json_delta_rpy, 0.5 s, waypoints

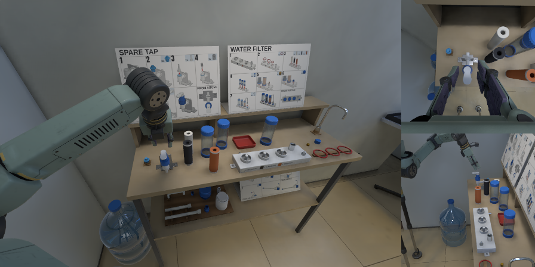R 703 0 184, 45 -2 -89, -4 -100 0, 39. Base. Camera 241 -22 518, 80 -20 -57, -25 -97 0

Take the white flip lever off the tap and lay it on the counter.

{"arm": {"position": {"x": 7.7, "y": 2.3, "z": -42.4}}, "base": {"forward": 0.1, "left": 0.0, "turn_left": 0.0}}
